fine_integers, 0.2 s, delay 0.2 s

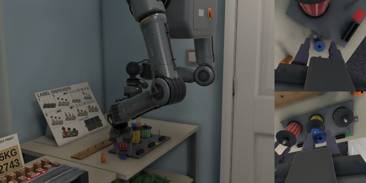R 328 -130 958, 0 1 -100, -9 -100 -1, 29. L 250 83 815, 12 -32 -94, -94 -34 0, 47. Base. Camera -547 1247 1347, 52 -84 -18, -85 -52 -2
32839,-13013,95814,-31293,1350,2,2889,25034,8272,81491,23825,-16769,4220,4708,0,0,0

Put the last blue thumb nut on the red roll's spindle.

31322,-20827,95251,-30957,5046,53,21,25033,8296,81474,23870,-16714,4213,4708,-7,-12,-2
